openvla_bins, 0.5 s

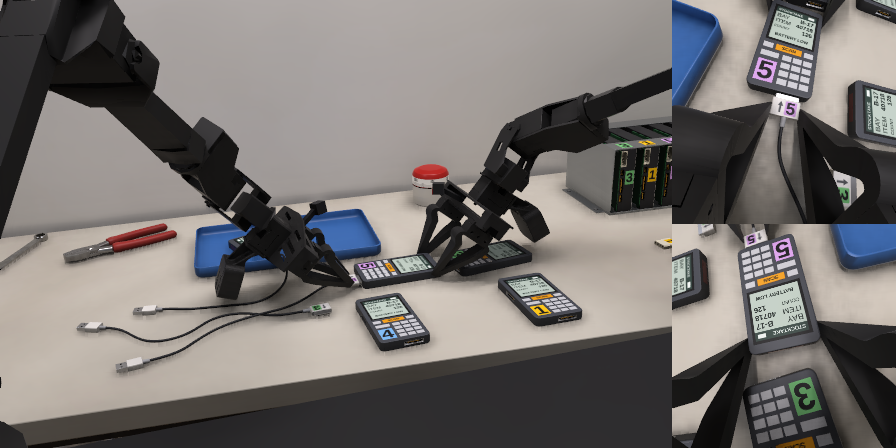R 134 51 972, -57 81 16, -23 -34 91, 59. L 8 71 939, 71 57 40, 23 35 -91, 25. Camera 427, -7 -93 -37

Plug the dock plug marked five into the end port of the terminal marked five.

128 128 128 128 128 128 190 131 128 128 128 129 128 57
